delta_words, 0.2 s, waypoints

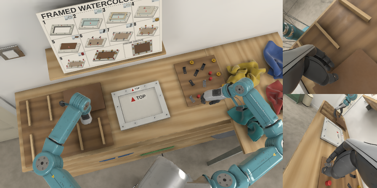R 324 1239 427, 0 100 0, -99 0 11, 7, tips 15 31 125, 15 62 125, 6 44 74. L -284 1291 396, -15 81 57, -21 -59 78, 20, tips 15 -29 124, 21 -64 125, 4 -64 125. Base. Camera 2159, 0 93 36, 100 0 0

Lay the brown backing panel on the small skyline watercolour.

R right 0t500500500i499500500m500500500 L left 1 down 15 away 2 tipaway 0 close 1t500500500i500500500 B500500500
